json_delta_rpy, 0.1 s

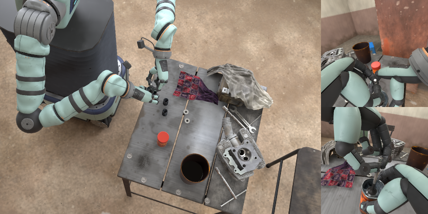R 473 -221 96, 20 56 -80, 94 -35 -1, 31, tips 13 17 104, 17 60 105, 4 61 105. L 469 -227 156, -35 -43 -83, -77 64 -1, 0, tips 15 -30 91, 17 -44 92, 5 -38 54. Camera 589 -713 1198, -6 38 -92, 95 30 6

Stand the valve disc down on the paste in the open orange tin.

{"right": {"grip": 0.20}}
